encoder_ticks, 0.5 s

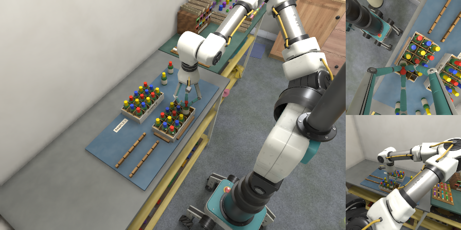R joints 133 32 -113 133 113 -69 85, 428 -48 967, 0 1 -100, 100 9 1, 12, tips 0 -12 199, 10 6 199, -12 7 199. Torso joints 286. Base. Camera 106 448 1666, 38 -47 -80, -78 -62 0
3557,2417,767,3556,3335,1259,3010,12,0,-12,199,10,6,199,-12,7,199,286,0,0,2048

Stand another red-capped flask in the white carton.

3507,2403,711,3577,3239,1311,3050,0,0,-8,198,3,2,197,-5,3,197,286,0,0,2048
